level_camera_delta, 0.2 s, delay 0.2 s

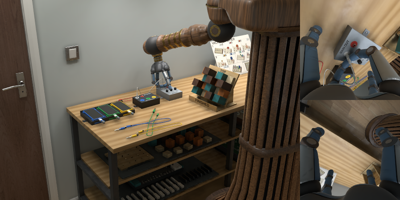R 885 655 2240, 0 100 0, -93 0 -38, 195, tips 0 -110 179, 109 0 179, 0 109 179, -109 0 179. L 84 882 2279, 18 95 -27, 93 -8 37, 0, tips 0 11 161, 115 0 177, -2 -9 160, -116 0 177. Base. Camera 938, 0 39 92, 100 1 0

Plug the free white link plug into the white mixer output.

R499500500500500500500t500500500i500500500m500500500r500500500 L497502499498500503499t500491494i500500500m501512492r500500500 B500500500
